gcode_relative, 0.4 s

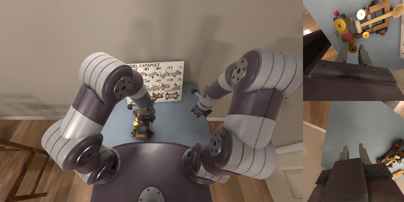R 315 -258 174, 0 0 -100, -58 82 0, 34. L 288 25 144, 0 -1 -100, 85 -53 1, 33. Base. Head 0 57. Camera 11 -1 811, 54 0 -84, 0 -100 0

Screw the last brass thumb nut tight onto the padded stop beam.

T2 G91 G1 X0.3 Y-0.2 Z-0.1 A0.0 B-0.1 C49.9 S33.2
